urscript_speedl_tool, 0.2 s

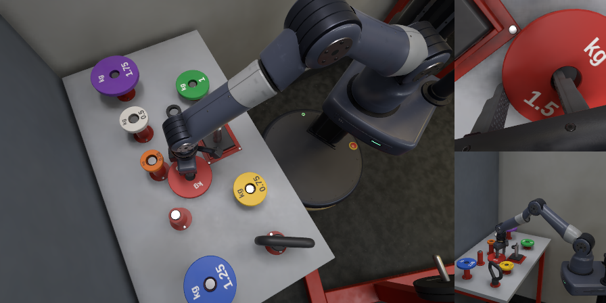R -95 743 242, -3 100 1, 15 1 -99, 53. Base. Camera 1558, 3 93 36, 100 -3 0

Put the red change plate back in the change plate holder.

speedl(in_tool([0.000, 0.000, 0.000, 0.00, 0.00, 0.00]), a=5)
rq_move(156)
set_base([0.000, 0.000, 0.00])
